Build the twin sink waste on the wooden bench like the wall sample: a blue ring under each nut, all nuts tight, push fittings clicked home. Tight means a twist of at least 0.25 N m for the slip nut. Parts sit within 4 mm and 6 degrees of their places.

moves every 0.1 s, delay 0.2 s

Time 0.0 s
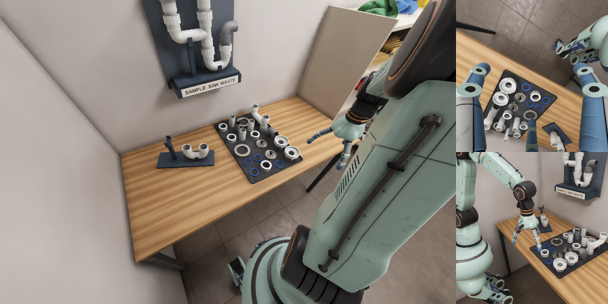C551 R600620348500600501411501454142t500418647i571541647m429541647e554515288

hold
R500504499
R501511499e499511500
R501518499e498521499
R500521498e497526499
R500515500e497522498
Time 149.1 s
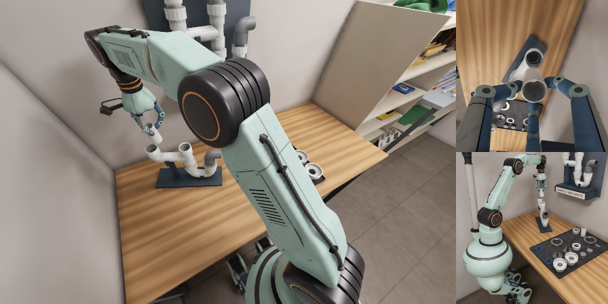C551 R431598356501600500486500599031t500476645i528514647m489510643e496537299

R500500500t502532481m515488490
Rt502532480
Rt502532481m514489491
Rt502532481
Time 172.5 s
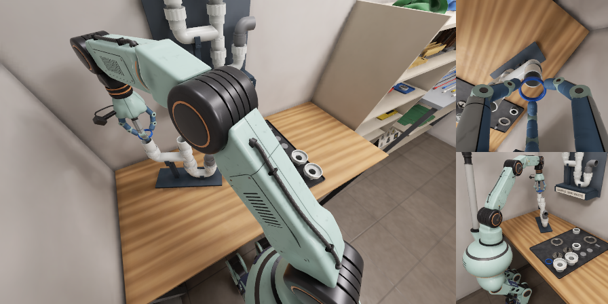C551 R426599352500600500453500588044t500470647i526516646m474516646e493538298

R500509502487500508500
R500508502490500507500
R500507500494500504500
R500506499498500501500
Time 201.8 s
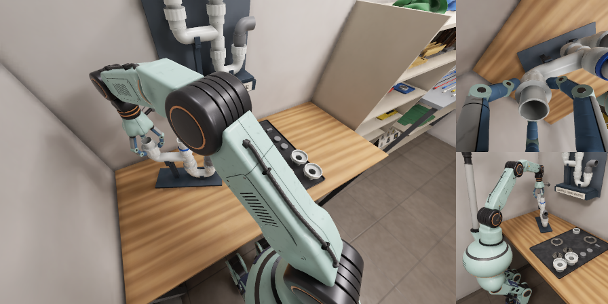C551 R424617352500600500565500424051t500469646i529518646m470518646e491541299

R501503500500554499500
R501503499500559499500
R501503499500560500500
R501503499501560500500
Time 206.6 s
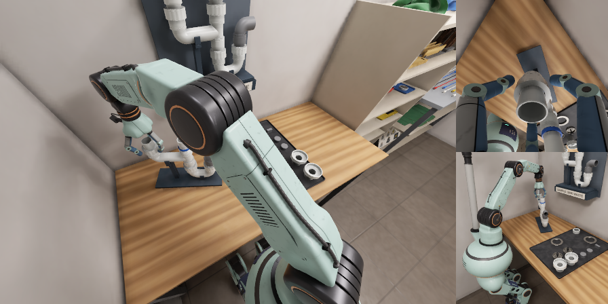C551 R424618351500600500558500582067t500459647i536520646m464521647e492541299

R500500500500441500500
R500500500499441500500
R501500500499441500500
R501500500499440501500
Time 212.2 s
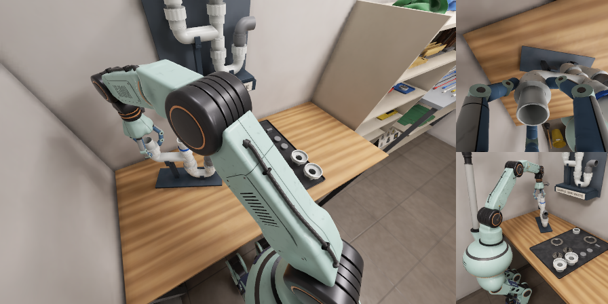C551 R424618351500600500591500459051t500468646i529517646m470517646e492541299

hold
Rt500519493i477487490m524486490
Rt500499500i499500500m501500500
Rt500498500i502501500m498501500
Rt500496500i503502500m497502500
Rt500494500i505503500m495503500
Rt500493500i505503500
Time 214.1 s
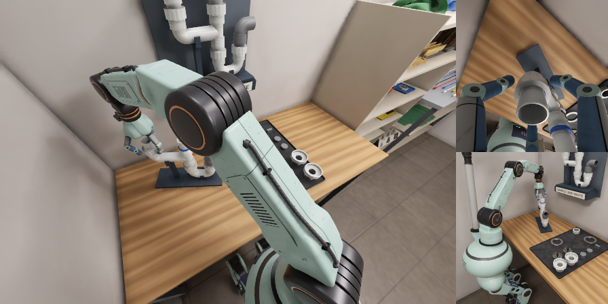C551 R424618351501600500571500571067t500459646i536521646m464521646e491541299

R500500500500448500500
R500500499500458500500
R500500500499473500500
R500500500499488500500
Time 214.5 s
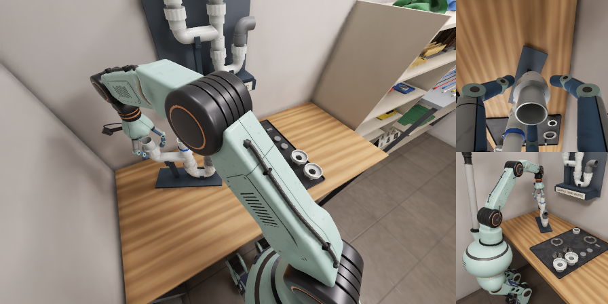C551 R424618351500600500499500600067t500459646i536521646m464521646e492541299

R500500500500497500500
hold
hold
Rt500504500i496497500m504497500
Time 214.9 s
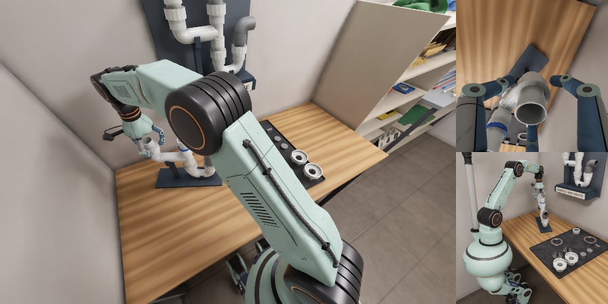C551 R424618351500600500482500598067t500459646i536521646m464521646e492541299

hold
Rt500504500
Rt500504500i497498500m504498500
Rt500504500i496498500m501499500
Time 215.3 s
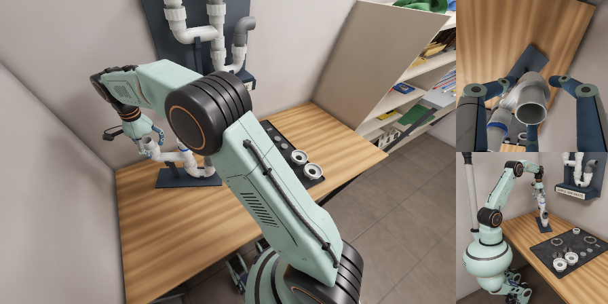C551 R424618351500600500482500598059t500463646i533519646m467519646e492541299

Rt500504500m499500500
Rt500499500i500500501m499500500
Rt500507498i491495498m511493497
Rt500516495i481489493m522487492
Rt500523492i473484487m529483487
R500500500500507500500
R500500500500518500500t500521492i475485488
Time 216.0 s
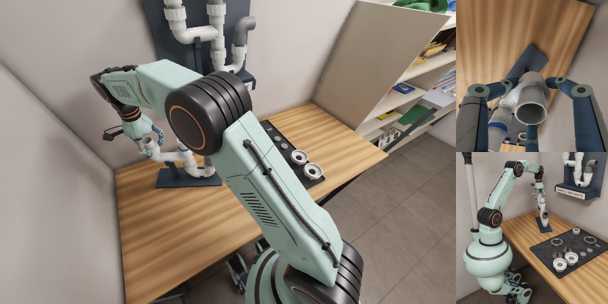C551 R424618351500600500482500598052t500466646i529517646m469518646e492541299

R500500500500532500500
R500500500500545500500i474486488
R500500500501552500500
R500500500501555499500
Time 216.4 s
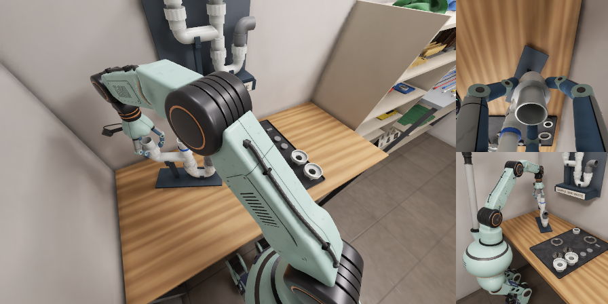C551 R424618351500600500527500596052t500467646i529516646m470518646e492541299

R500500500500555500500
R500500500500554500500
R500500500500549500500m525482488
R500500501500539499500i472489488m523480488
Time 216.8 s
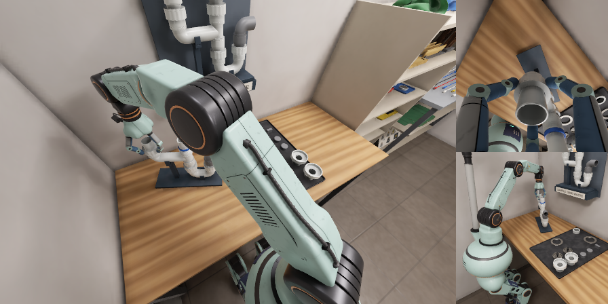C551 R424618351500600500589500546052t500467646i531515646m472520646e492541299

R500500501500526499500i469493488m520476489
R500500501501513500500i467497488m517473489
Ri466499487m516470488
hold
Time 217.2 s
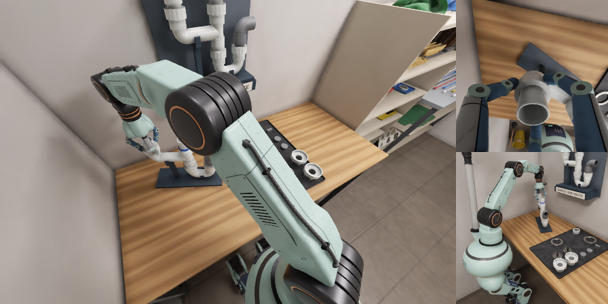C551 R424618351500600500600500509052t500467646i533509646m476525646e492541299

Ri466501488m515468488
Rt500510497i482499495m512486495
Rt500501500i500499500m501500500
Rt500498500i502501500m499501500
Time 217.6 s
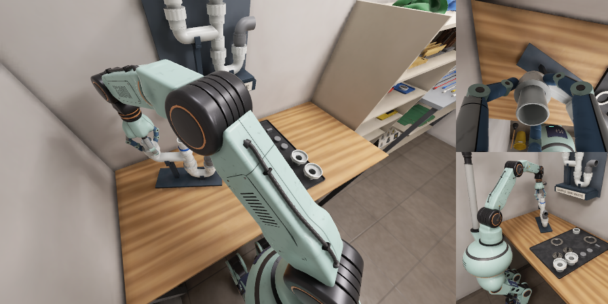C551 R424618351500600500600500510052t500467646i533510646m475524646e492541299

Rt500496500i503502500m496501500
Rt500492500i506507500m491501500
Rt500492500i504509500m490501500
Rt500495501i502508501m491496501
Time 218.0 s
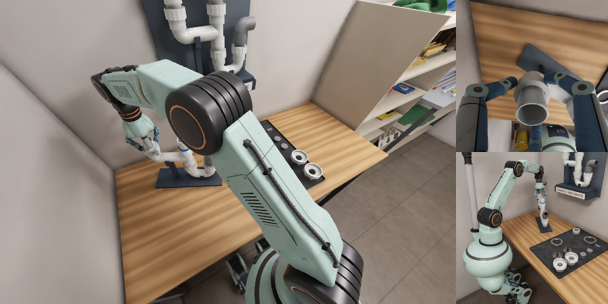C551 R424618351500600500600500508061t500462646i536512646m472527646e492541299

Ri499506501
R500496500m498496500
R500489500m500498500
R500478500
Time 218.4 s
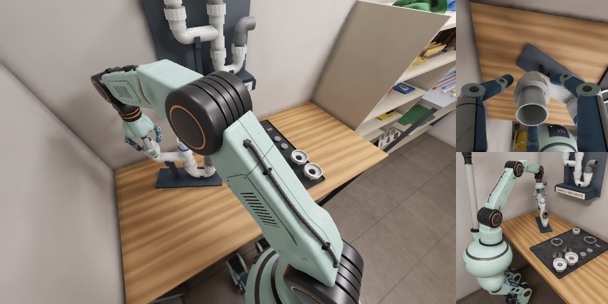C551 R424618351500600500600500507071t500457647i538521647m463523647e492541299

R500465500m500499500
R501455500500498500500
R503450499500495500500
R508449499499490500500
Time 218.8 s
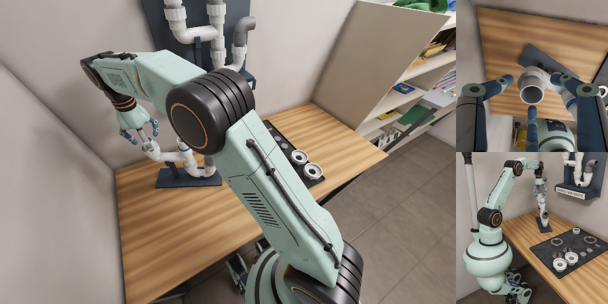C551 R425604351500600500600500508070t500457647i537521647m463522647e493539298

R515451500499482500500
R525461504500476500500
R533478508500472500500
R538496512500470499500
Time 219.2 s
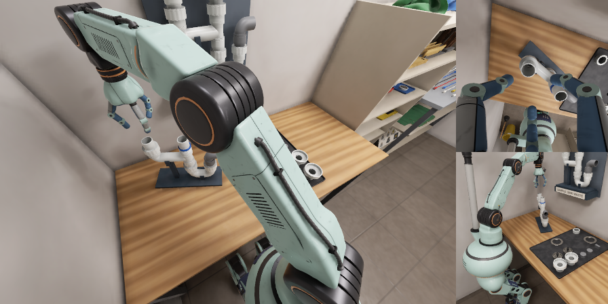C551 R431584352499600500594501533070t500457647i537521647m463522647e497535297

R540513516500468499500
R539525518499466500500
R536531519499465500500
R533534520500465500500
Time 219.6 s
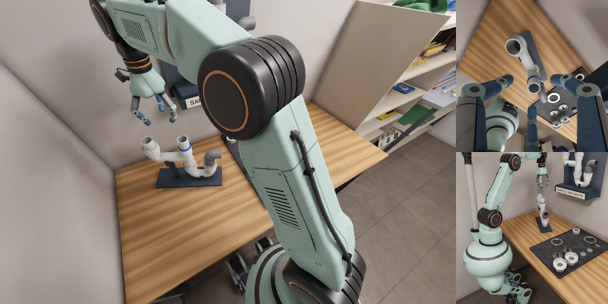C551 R448588358500600500569500573070t500457647i537521647m463522647e508527296

R530537520500465500500
R528537520500466500500
R527537520500466500500
R527538521501465501500
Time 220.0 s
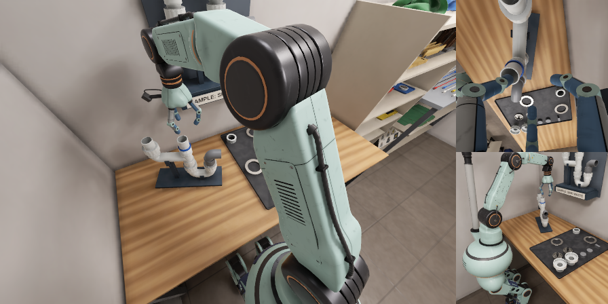C551 R462603366500600499523501597070t500457647i537521647m463522647e513527299

R527543521503465501500
R525538522505466501500
R525537522506466501500
R525537522506466501500
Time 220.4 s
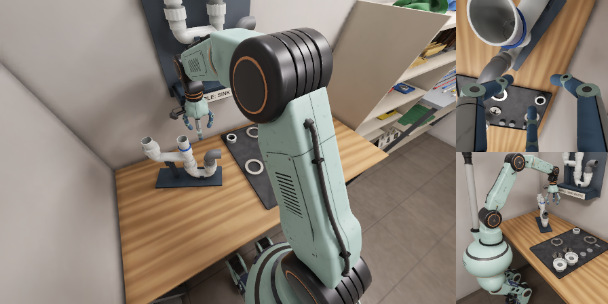C551 R473620376498600503472497596070t500457647i537521647m463522647e516529304

R524538523506466501500
R523537524508466500500
R524537525509466499500
R524535526509466499500
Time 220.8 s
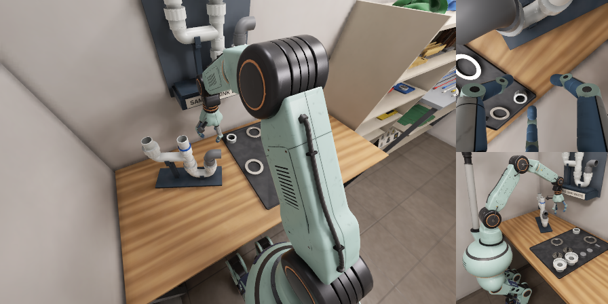C551 R484637386494599510429489569070t500457647i537521647m463522647e518533310

R523534527508466498500
R523533529507468497500
R524533533508469497500
R524529535509474498500
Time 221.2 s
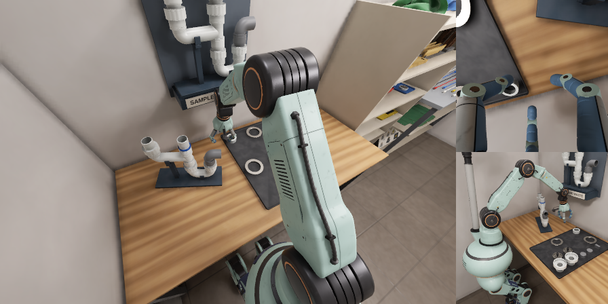C551 R494652398490598518404486524070t500457647i537521647m463522647e521541320

R524523536511482500500
R519515531510490501500
R513507523507495501500
R506501514504498501500
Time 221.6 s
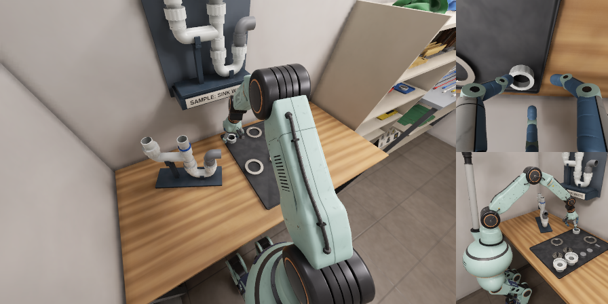C551 R504662413485595527401486494070t500457647i537521647m463522647e526550328

hold
R500500501
hold
R500500500
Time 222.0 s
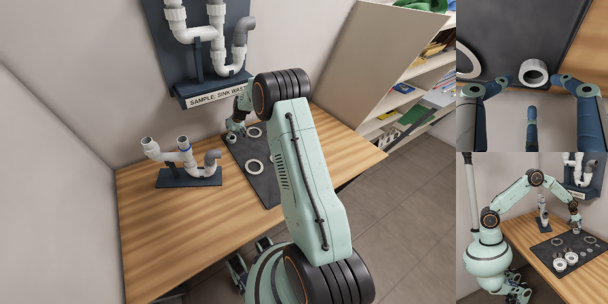C551 R506662417484594530401486492070t500457647i537521647m463522647e527551330

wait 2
R500505499499500500500
R500511498497501499500
R500517499496501498500
R500519500495500497500
R500515500495500497500
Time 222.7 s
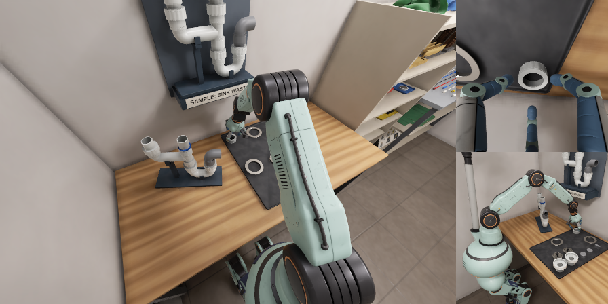C551 R506665416485595528401487493070t500457647i537521647m463522647e526555332

R500510500495500497500
R500505500
hold
hold
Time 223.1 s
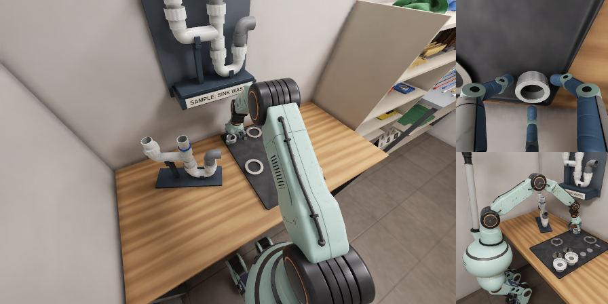C551 R506671416489597521401490494070t500457647i537521647m463522647e525560334

R501500497499500500500t500501500i499500500
R503500493498500499500t500510498i488493497m512493498
R506500490497500498500t500504500i497499500m503498500
R507500487496500498500t500514496i483491495m517490495
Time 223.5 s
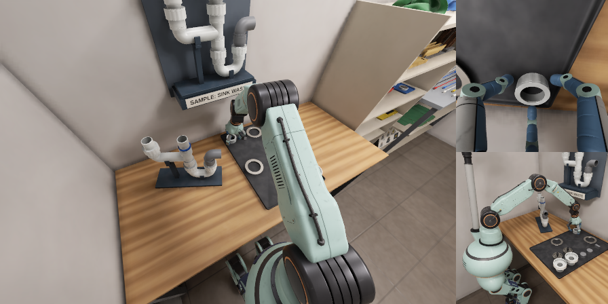C551 R506672415489597520401490494069t500457647i537521647m463522647e525559334

R508500485495500497500t500498501i503502501m497502501
R509500484494500497500t500497501m496502501
R509500484494500497500t500496501i505503501m495503501
R509500484494500497500
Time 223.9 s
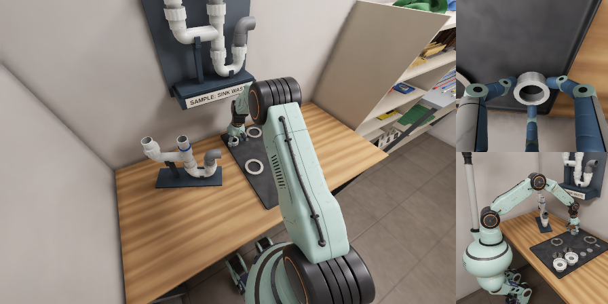C551 R510672409493599514400494495057t500463646i531518646m469518646e526557333

R508500485494500497500t500499500i501501500m499500500
R507500487495500497500
R506500490495500497500m501499500
R504500493495500497500
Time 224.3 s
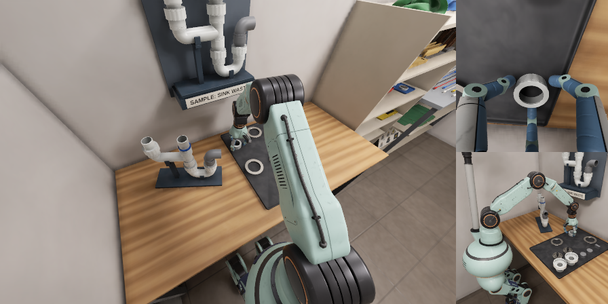C551 R513672402497600505400497495065t500460647i535520646m465520647e526555332

R502500496i500499500
hold
hold
hold
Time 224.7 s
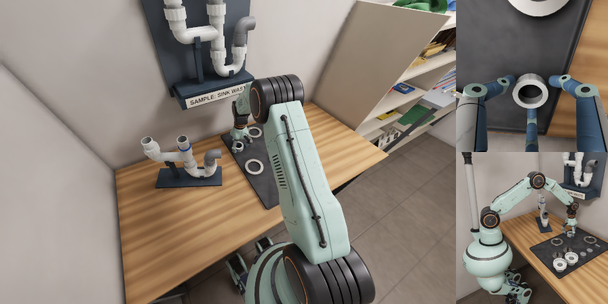C551 R515672399500600500400500495064t500460647i535520646m466520647e526556332

Rt500505500i496498500m504498500
hold
Rt500506500i496498500m504498500
Rt500500499i496498500m499500500
Rt500499500i496498500m499500500
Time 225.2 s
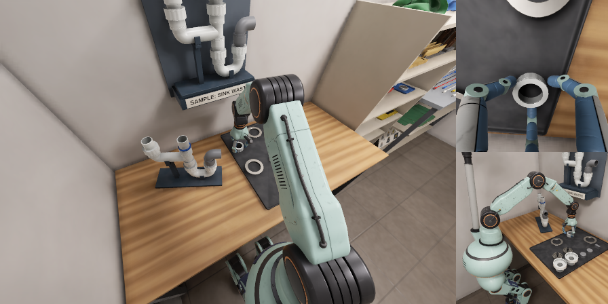C551 R515672399500600500400500495058t500463647i532518647m468519647e526556332

Ri496498500
Ri496498500
Rt500508498i491495497m510494497
Rt500523493i475486488m527484489
Rt500534485i462479475m541477476
R500497500t500536482i460477471m543475472
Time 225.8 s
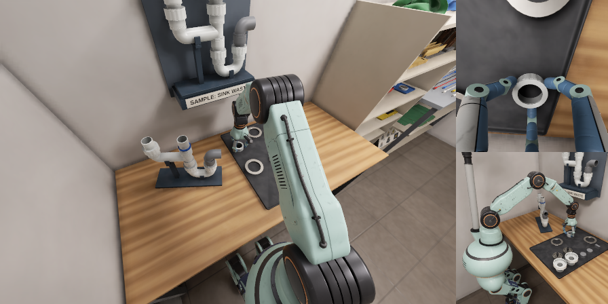C551 R515672399500600500400500495052t500465647i527515646m468518646e526556332

R500490500502500501500
R497478497503497502500t500534483
R492464492502493502500t500533484
R486457487501486500500
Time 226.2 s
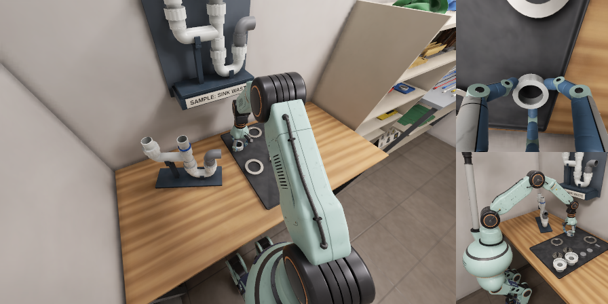C551 R514667399499600503400499493051t500467646i526515646m469519646e526552330

R481456484499478499500
R478457481498472498500
R477459481497470498500
R476460480498469499500
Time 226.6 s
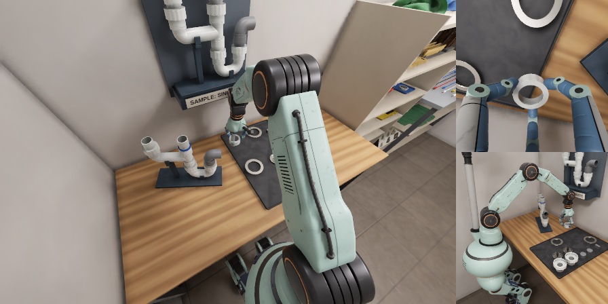C551 R507648392499600502407500464051t500467646i526515646m470519646e524540320

R476461479499469500500
R476461478499469500500
R475462477499469500500
R474463477499469500500
